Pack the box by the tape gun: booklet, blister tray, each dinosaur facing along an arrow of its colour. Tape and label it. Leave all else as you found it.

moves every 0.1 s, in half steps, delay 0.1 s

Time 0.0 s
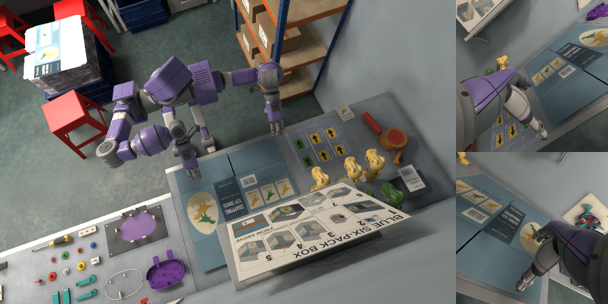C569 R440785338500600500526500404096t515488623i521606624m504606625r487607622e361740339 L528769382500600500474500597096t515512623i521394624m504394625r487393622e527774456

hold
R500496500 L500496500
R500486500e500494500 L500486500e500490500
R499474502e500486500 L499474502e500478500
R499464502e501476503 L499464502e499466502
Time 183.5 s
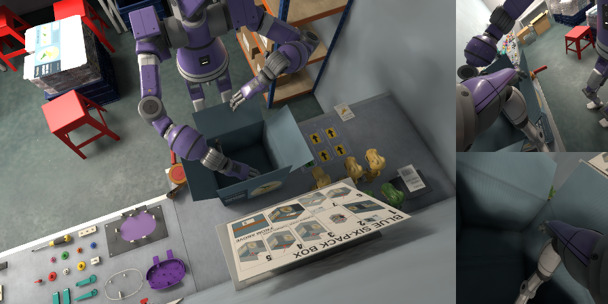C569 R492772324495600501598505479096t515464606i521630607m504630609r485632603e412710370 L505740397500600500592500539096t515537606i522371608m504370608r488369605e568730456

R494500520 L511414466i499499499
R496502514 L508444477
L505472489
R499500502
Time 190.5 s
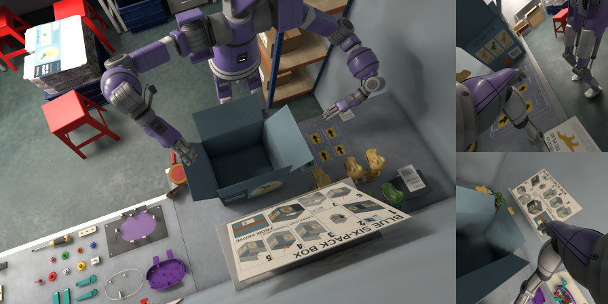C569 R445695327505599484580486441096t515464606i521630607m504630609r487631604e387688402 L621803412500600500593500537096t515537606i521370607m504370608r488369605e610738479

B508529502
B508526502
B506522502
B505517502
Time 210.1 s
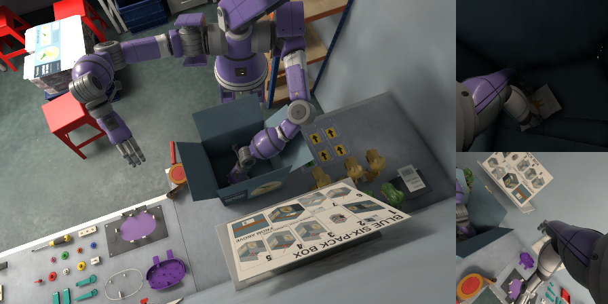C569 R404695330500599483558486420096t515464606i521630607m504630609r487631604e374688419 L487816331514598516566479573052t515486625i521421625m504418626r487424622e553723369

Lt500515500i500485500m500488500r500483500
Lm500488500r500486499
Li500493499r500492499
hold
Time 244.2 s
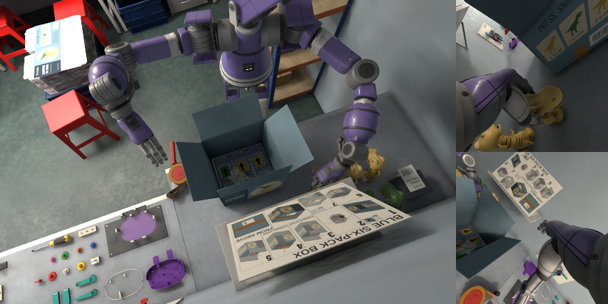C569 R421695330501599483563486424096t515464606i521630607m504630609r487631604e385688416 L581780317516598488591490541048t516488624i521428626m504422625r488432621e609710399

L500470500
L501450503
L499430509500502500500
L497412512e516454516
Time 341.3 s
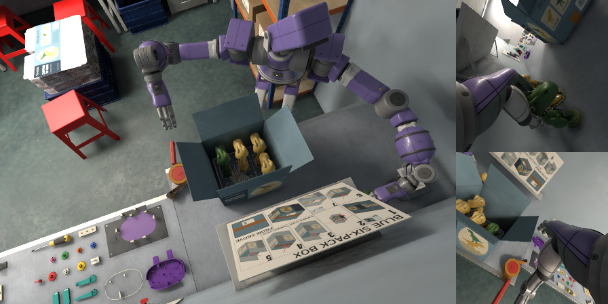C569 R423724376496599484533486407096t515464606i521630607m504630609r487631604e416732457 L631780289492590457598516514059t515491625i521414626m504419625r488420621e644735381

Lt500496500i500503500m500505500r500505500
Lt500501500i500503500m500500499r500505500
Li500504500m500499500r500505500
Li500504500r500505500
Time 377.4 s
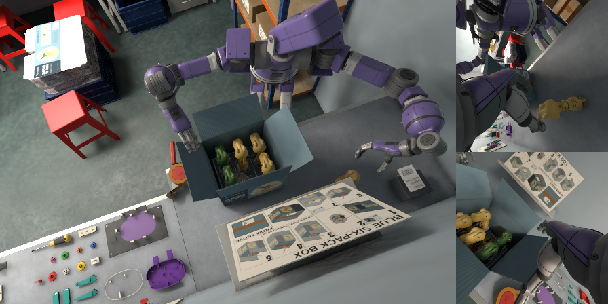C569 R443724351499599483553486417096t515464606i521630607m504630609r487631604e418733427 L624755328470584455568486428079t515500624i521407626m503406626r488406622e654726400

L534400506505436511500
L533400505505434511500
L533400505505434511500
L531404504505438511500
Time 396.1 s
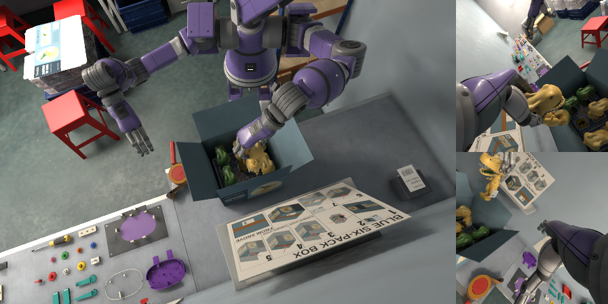C569 R410696340500599483554486417096t515464606i521630607m504630609r487631604e390707413 L503688322505599487595500531047t515487624i521428626m504422626r487430622e576664380

hold
hold
hold
L499518502499498502500
L497540501
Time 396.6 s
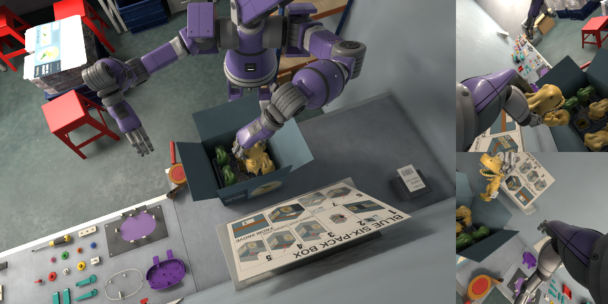C569 R410695340500599483554486417096t515464606i521630607m504630609r487631604e390707413 L503689322504599486595500532047t515488624i521428626m504422626r487430622e576664380

L497566501499496502500
L496586499498496503500e528530494
L498596499e526534493
L500600500500498500500e520536492
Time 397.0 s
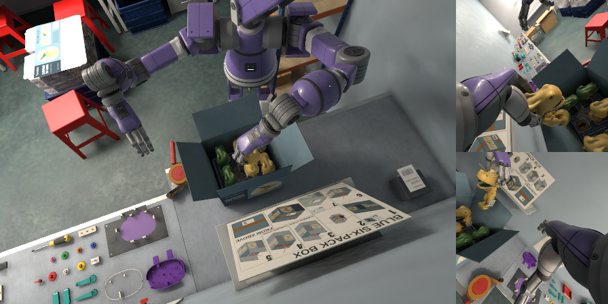C569 R410696339500599483554486417096t515464606i521630607m504630609r487631604e390707413 L502705322503599485594502534047t515487624i521428626m504422626r487430622e581669379

L499598502e514536493
L500604500e511540491
L500602500e508540491
L500602500e505542489
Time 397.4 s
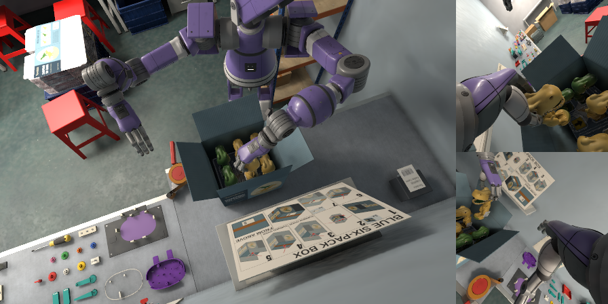C569 R410695340500599483554486417096t515464606i521630607m504630609r487631604e390707413 L502727322503599485594502535047t515487624i521428626m504422626r487430622e585677377

L500600500e502542489
L500600500e499544490
L500592500e497540491
L499580502e496536492
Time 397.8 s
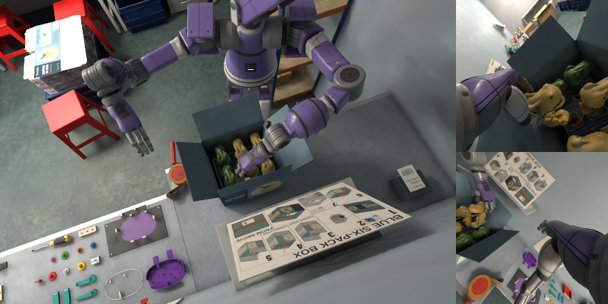C569 R410695340500599483554486417096t515464606i521630607m504630609r487631604e390707413 L502749322503599486594502535047t515488624i521428626m504423626r487430622e585687375

L499570502e494532494
L499560502e493528496
L501550503e495524497
L502534501e497516498
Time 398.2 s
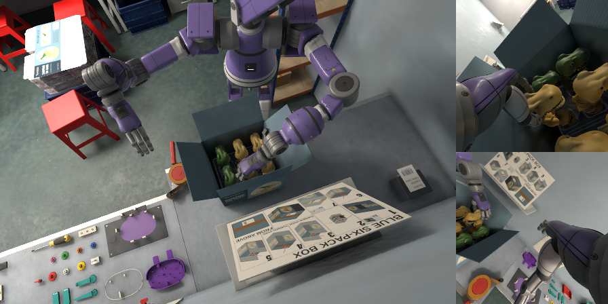C569 R410695340500599483554486417096t515464606i521630607m504630609r487631604e390707413 L502764323503599486594502535047t515488624i521428626m504423626r487430622e584694373

L500516500
hold
L500502500
hold
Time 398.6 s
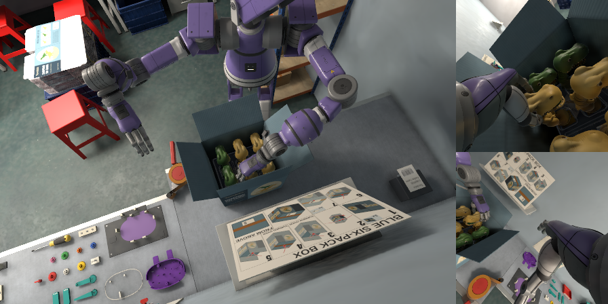C569 R410695340500599483554486417096t515464606i521630607m504630609r487631604e390707413 L502768323503599485594502535047t515488624i521428626m504423626r487430622e583696373

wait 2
L500500500
L500506500
L502510501
L502512501
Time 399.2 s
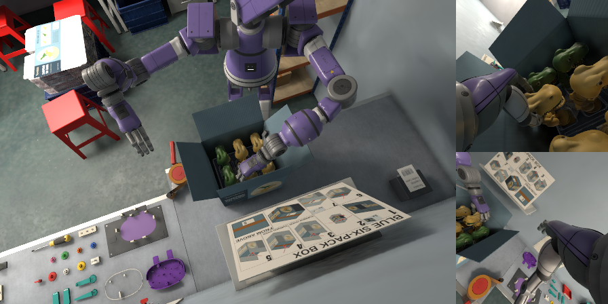C569 R410695340500599483554486417096t515464606i521630607m504630609r487631604e390707413 L502769323503599486594502535047t515488624i521428626m504423626r487430622e583697373

L500510500
L499510502
L499510502
L499512502
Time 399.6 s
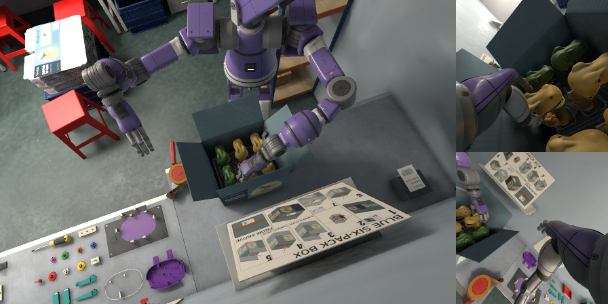C569 R410695340500599483554486417096t515464606i521630607m504630609r487631604e390707413 L502771323503599486594502535047t515488624i521428626m504423626r487430622e583698373

L499510502497500501500
L499510504
L499510504497500498500
L498510506497500498500
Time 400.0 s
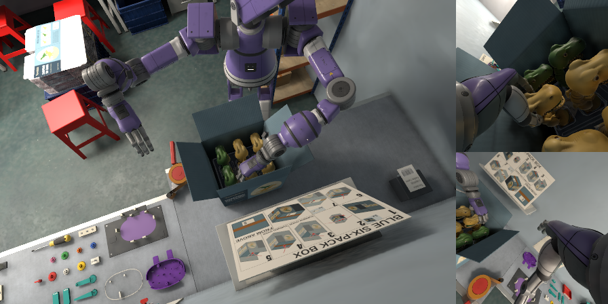C569 R410695340500599483554486417096t515464606i521630607m504630609r487631604e390707413 L502774323503599484594503535047t515488624i521428626m504423626r487430622e583699373

L497508508496500499500
L496508509494500498500
L496508509494500498500e498494499
L496506509494500498500
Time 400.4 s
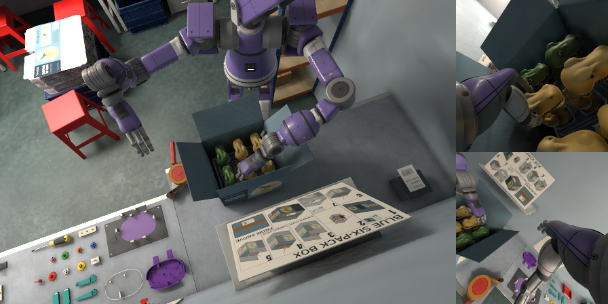C569 R410695340500599483554486417096t515464606i521630607m504630609r487631604e390707413 L501775325505598480594503535047t515488624i521428626m504423626r487430622e583699373

L497506508494500498500
L497506508494500498500t500479497i499513497m501508498
L499506504
hold
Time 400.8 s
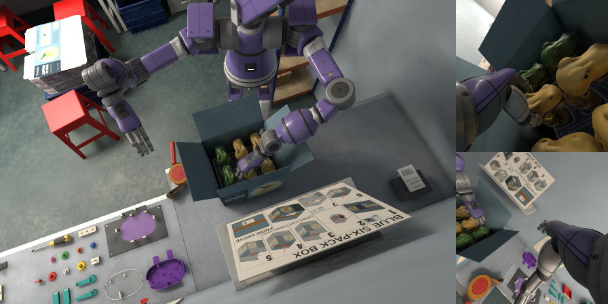C569 R410695340500599483554486417096t515464606i521630607m504630609r487631604e390707413 L500777327506597476594503535048t515488624i521428625m504422626r487430622e583700373

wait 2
Lt502480497i499512497m501507498
Lt501490499i500506499m500504499
Lt500501500i501500500m499500500
Li500499500m500499500r500499500
Lt500501500i500498500m500498500r500498500
Lt500501500i499497500m501497500r500497500
Lt500503500i500496500m500496500r500496500
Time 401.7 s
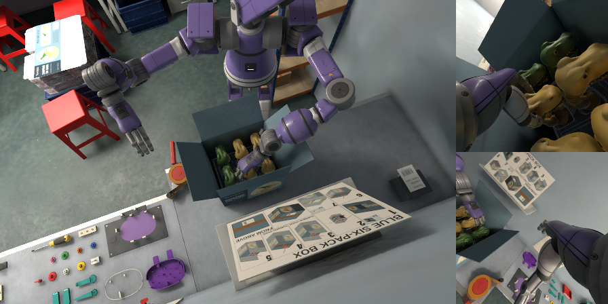C569 R410695340500599483554486417096t515464606i521630607m504630609r487631604e390707413 L500777327506597476594503535052t514490624i521426625m504421626r487430622e583700373

Lt500505500i500489500m500494500r500488500
Lt500504500r500487500
Lt500501500r500489499
Lt501498500r500495499
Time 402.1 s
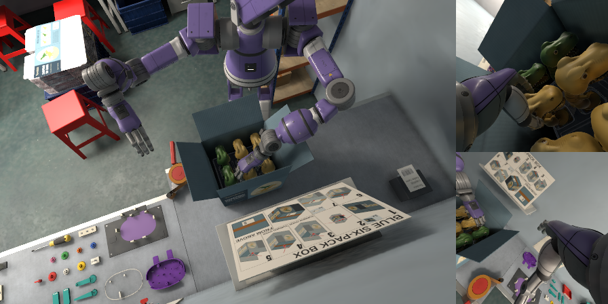C569 R410695340500599483554486417096t515464606i521630607m504630609r487631604e390707413 L501777327506597476594503535063t514494624i521416626m504415626r487419622e583700373

hold
hold
Lt500499500
L500496500
L500486500
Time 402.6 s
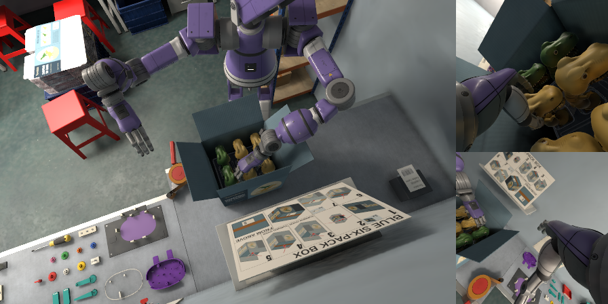C569 R410695340500599483554486417096t515464606i521630607m504630609r487631604e390707413 L500777327506597476594503535063t515492624i521414625m504414626r487414621e583700373

L500474500
L500458500
L500440500
L500424500e507448507
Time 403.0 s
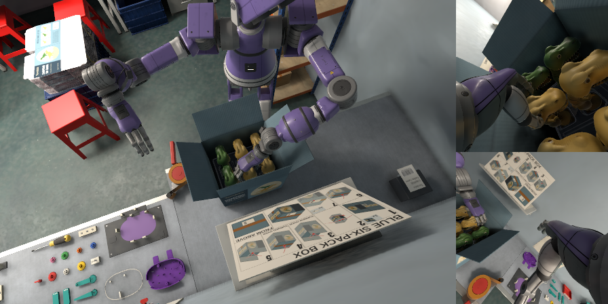C569 R410695340500599483554486417096t515464606i521630607m504630609r487631604e390707413 L500771327506597476594503535063t515492624i521414625m504414626r487414621e584697373

L500408500e507440512
L500392500e509438516
L499382502e508440517
R500502500 L503386502499500497500e508446517
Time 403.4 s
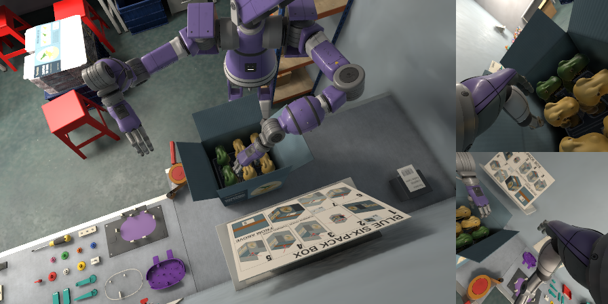C569 R410695340500599483554486417096t515464606i521630607m504630609r487631604e390707413 L500751326506597476594503535063t515492624i521414625m504414626r487414621e586684376

R499498502497498501500 L506384502495500497500e510448521
R498500503494492506500 L521400509488500492500e516448527
R495506504492486509500 L541424518478502486500
R496516499492482509500 L564448523470502480500
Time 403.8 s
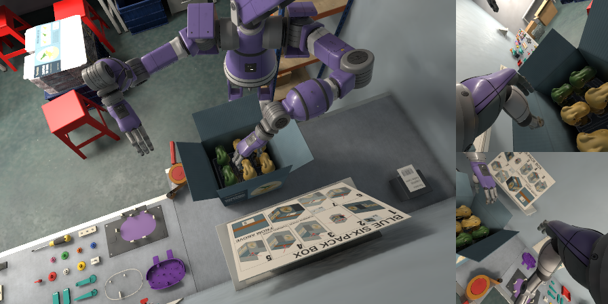C569 R410695340499598481557485419096t515464606i521630607m504630609r487631604e390707414 L503727327509595471594502534063t515492624i521414625m504414626r487414621e588673381

R494522494493482510500 L576474527467500478500
R494524491494484508500 L570490525472500481500
R496518492496490507500 L551498517482502488500
R499512494499494504500 L528500509490500493500e523496520
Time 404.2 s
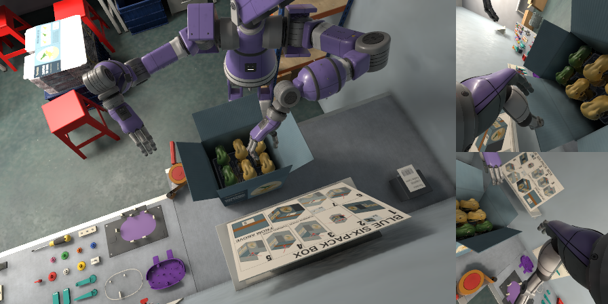C569 R409700339495597475568485428096t515464606i521630607m504630609r487631604e389709415 L518719332521584450594496534063t515492624i521414625m504414626r487414621e599667390

L511500502
hold
hold
hold
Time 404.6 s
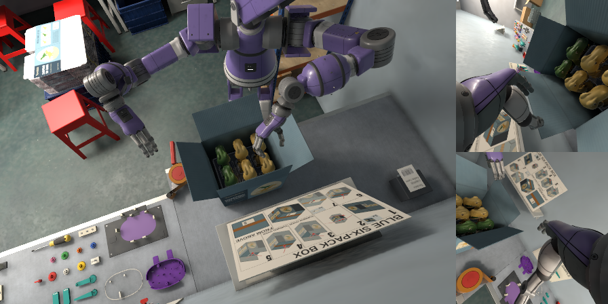C569 R408701338494597475570486430096t515464606i521630607m504630609r487631604e390710415 L522719333524581447594495534063t515492624i521414625m504414626r487414621e602667393

hold
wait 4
B497496504
B493489511
B489482519
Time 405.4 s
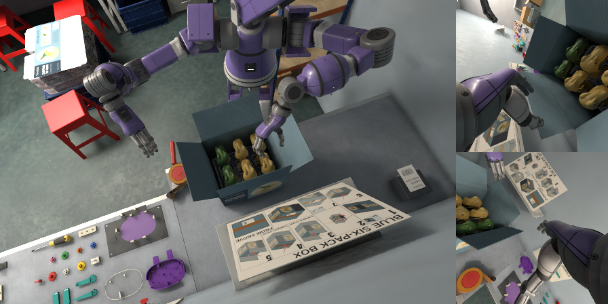C569 R409701338494597475570486430096t515464606i521630607m504630609r487631604e389710415 L522719333524581447594495534063t515492624i521414625m504414626r487414621e602667393

L494498506 B486476525
R495500504 B483470529
B481467532
B480467533
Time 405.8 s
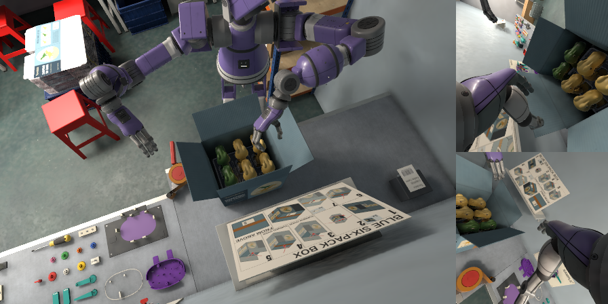C569 R407701337495597475575486435096t515464606i521630607m504630609r487631604e382710413 L521719341527581449591495541063t515492624i521414625m504414626r487414621e596667407

B480468533
B482470531
B484473528
B487478523
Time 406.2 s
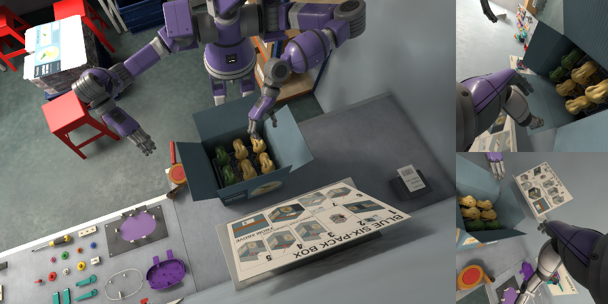C569 R405701337498597474581486443096t515464606i521630607m504630609r487631604e373710410 L517719352533581452587495550063t515492624i521414625m504414626r487414621e586667425

B491484516
B495491509
hold
hold
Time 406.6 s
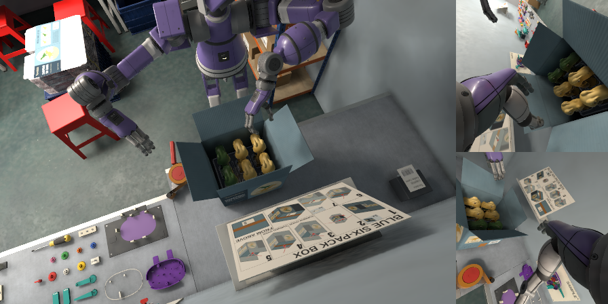C569 R403701336500597474584486448096t515464606i521630607m504630609r487631604e368710407 L515719357535581453584495554063t515492624i521414625m504414626r487414621e580667433

hold
R500500500
hold
hold
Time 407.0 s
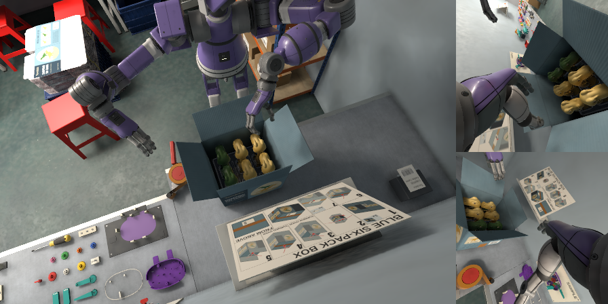C569 R404701336500597474584486448096t515464606i521630607m504630609r487631604e368710407 L516719357535581454584495554063t515492624i521414625m504414626r487414621e580667433

hold
hold
R498504499500498500500 L513500506496500502500t500505500i500495500m500495500r500495500
R496510499500494500500 L532500514489502505500t500510500i500490500m500489500r500490500
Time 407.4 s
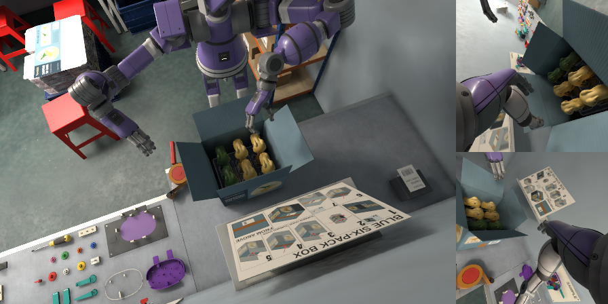C569 R404701336500597474584486448096t515464606i521630607m504630609r487631604e368710407 L516719357535581454584495554063t515492624i521414625m504414626r487414621e580667433

R495516497500490500500 L558500522483504508500t500515500i500485500m500485500r500488500
R494524494500486500500 L579500529478504512500t500517498i500488499m500483499r500483500
R497540491500478500500 L594504532483500515500t500517495i500484495m500483496r500482496
R498556484499470502500 L607508531492498519500t500516493i500483491m500485494r500483493
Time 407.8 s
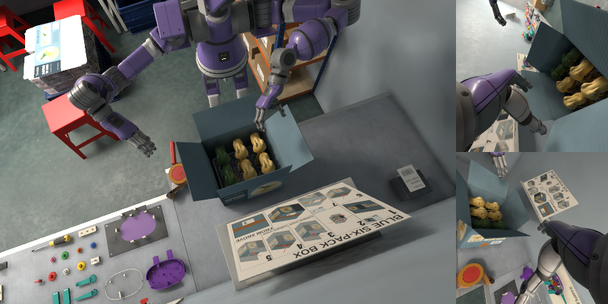C569 R403705335502597474588486454096t515464606i521630607m504630609r487631604e368711407 L527719361529577443585506552094t515507624i521399626m504399626r487400622e591676446

R505566474497462505500 L610512526510496521500t500517491i500482489m500486491r500486491e534552600
R511574466496458507500 L616516520525494524500t501518487i500481486m500483487r501487491e518536574
R517566461498460506500 L613516518534496521500t499513489m500488490r500486489
R518550455501468506500 L608518519538500516500t500509492m500490492r500491493
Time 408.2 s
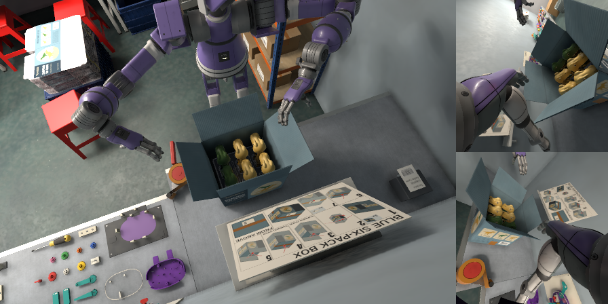C569 R404718330506596473597488480096t515464606i521630607m504630609r487631604e372716404 L550722367518584448581517556096t516528615i521378614m504379616r487379612e600688468

R520532456503478507500 L597518521535504512500r500494495
R517516463501486506500 L582514521529504507500
R512508472502492504500 L561510517521504504500t500500499
R507504483501496503500 L537508510515502503500
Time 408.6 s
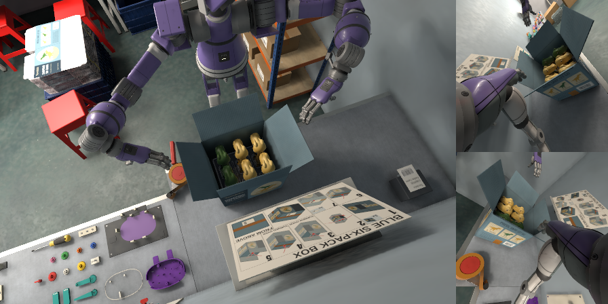C569 R408726321508597476600491498096t515464606i521630607m504630609r487631604e382713394 L572726372509595471581510558096t515537607i521370608m504370608r488370605e600691470

R503500492 L517504504
L504500501
R500500500500500500500
R500500500 L500500500
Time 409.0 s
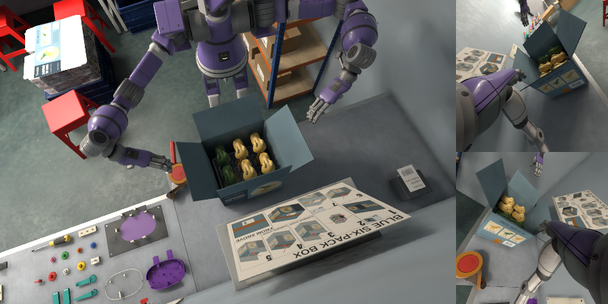C569 R409727319507597477600493500096t515464606i521630607m504630609r487631604e385711392 L577727374507597477581508558096t515536606i521370607m504369608r488369604e600691469

hold
hold
hold
R500516500 L500518500
R500538500 L500540500
